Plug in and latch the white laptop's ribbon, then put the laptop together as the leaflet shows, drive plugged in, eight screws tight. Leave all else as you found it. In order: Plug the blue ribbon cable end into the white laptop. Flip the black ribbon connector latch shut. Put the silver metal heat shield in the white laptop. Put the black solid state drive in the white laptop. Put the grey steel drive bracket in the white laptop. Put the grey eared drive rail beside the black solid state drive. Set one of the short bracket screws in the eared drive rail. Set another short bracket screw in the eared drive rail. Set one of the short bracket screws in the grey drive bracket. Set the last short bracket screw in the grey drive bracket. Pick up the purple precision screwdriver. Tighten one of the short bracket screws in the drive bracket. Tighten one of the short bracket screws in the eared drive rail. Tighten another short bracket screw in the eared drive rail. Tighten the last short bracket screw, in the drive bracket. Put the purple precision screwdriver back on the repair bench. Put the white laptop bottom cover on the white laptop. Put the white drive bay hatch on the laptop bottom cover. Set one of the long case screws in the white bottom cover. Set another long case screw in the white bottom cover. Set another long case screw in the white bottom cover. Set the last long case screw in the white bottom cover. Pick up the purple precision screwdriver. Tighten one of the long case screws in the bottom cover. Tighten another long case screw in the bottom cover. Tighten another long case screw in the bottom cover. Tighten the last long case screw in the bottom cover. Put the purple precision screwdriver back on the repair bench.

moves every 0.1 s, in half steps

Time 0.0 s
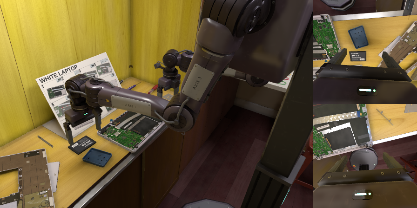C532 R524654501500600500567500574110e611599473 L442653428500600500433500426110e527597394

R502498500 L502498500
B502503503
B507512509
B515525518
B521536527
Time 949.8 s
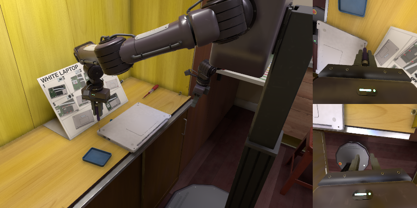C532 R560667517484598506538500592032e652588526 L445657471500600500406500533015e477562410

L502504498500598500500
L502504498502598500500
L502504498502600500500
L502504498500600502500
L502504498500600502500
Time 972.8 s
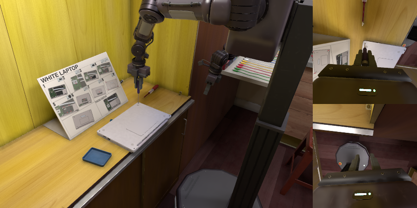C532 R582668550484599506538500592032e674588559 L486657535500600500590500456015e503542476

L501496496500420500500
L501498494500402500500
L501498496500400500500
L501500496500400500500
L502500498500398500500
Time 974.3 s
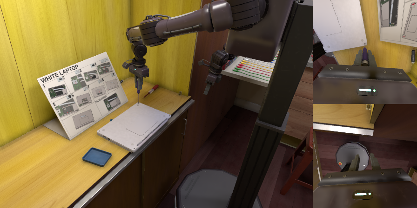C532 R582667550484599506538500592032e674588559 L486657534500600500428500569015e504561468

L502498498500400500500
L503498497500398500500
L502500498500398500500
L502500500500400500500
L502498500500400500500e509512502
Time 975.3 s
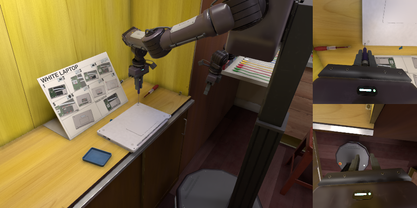C532 R582667550484599506538500592032e674588559 L487657534500600500441500420015e508571466

hold
L502504498
hold
hold
L502504498500544500500
L502504498500586500500
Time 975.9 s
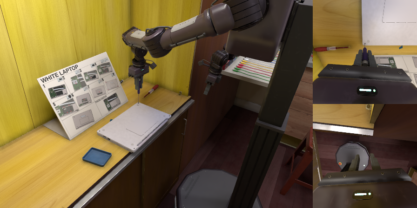C532 R582667550484599506538500592032e674588559 L487657534500600500432500427015e508570467

L501504496502602500500
L501504496502604500500
L502504498500604500500e491476508
L502504498500604500500
L502504498500604500500
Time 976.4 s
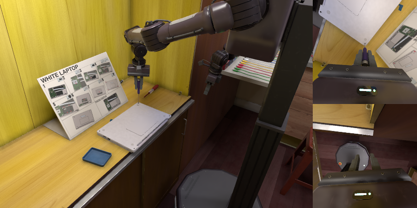C532 R582667550484598506538500592032e674588559 L487657534500600500401500513015e505565467

L502504498500604502500
L502504498500604502500
L499504496502604500500
L499504496502604500500
L500504498500604500500
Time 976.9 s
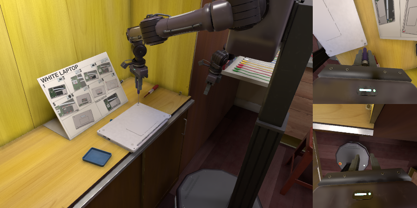C532 R582667550484598506538500592032e674588559 L487657534501600500453500588015e504560468

L502504498500604502500
L502504498500604502500
L500504498502604500500e497474513
L500504498502606500500
L500504498502604500500
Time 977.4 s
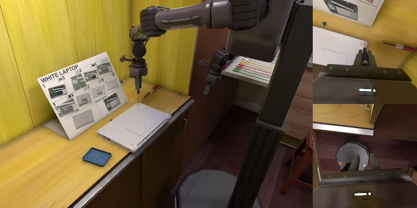C532 R582667550484598506538500592032e674588559 L486657534501600500546500589015e503553471

L502504498500604502500
L502504498500604502500
L502504498500604500500
L500504498502604500500
L502504498502604500500
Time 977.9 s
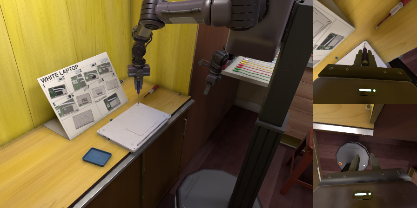C532 R582667550484598506538500592032e674588559 L486657534500600500599500514015e503547474

L502504498500606500500e505486515
L502504500500598500500
L502498498502562500500
L502494498502516500500
L499494496500462500500
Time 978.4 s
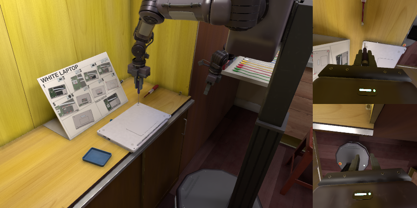C532 R582668550484599506538500592032e674588559 L486657534500600500588500453015e503543476

L501496496500420500500
L501498494500402500500
L499498496500400500500
L502500498500400500500
L501500496500400502500e501522494
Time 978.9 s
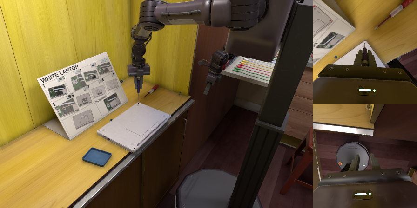C532 R582667550484599506538500592032e674588559 L486656534500600500593500536015e502549472

L501500496500400502500
L502498498500400500500
L502498498500400500500
L502500498500398500500
L502500498500398500500
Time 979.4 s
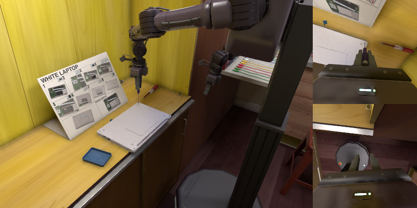C532 R582667550484599506538500592032e674588559 L486657534500600500524500597015e503555469

L501498496500400500500
L503498497500400500500
L503500497500398500500
L502500498500398500500
L502498498500400500500
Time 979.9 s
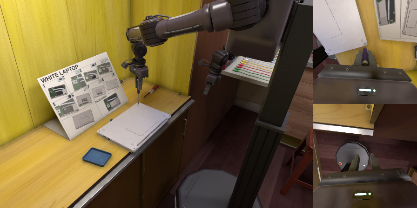C532 R582667550484599506538500592032e674588559 L486657534500600500434500575015e504562467

L502498498500400500500
L502498500500400502500e506512501
L502500498500398500500
L502500498500398500500
L502500498500400500500
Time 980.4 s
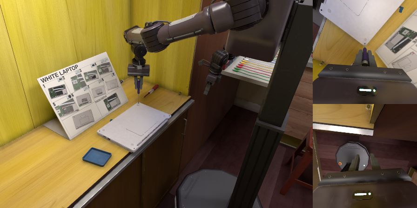C532 R582667550484599506538500592032e674588559 L487657534500600500401500490015e506566466

L502498500500400500500
L502498500500400500500
L502498498500406500500
L501502496500442500500
L502506498500480502500
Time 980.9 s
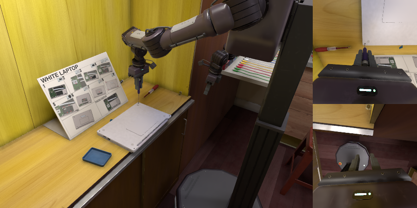C532 R582667550484599506538500592032e674588559 L487657534500600500440500420015e508571466

L502504498500496502500
hold
L500504498
hold
L500504498502508500500
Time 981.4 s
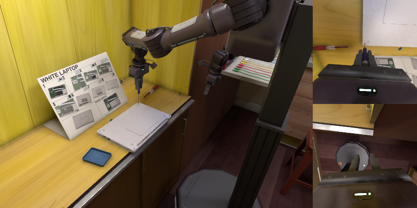C532 R582668550484599506538500592032e674588559 L487657534500600499441499419015e508571467

L500504498502544500500
L502504498502582500500
L502504498502600500500
L502504498502604500500
L502504498500604500500e493480504
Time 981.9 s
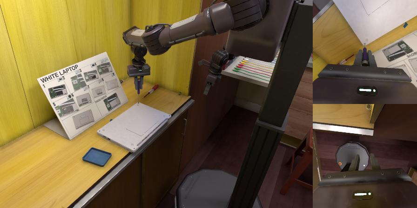C532 R582667550484598506538500592032e674588559 L487657534500600500406500466015e507568467

L502504498500602502500
L502504498502604500500
L502504498502604500500
L502504498500604500500
L502504498500604500500e494474511
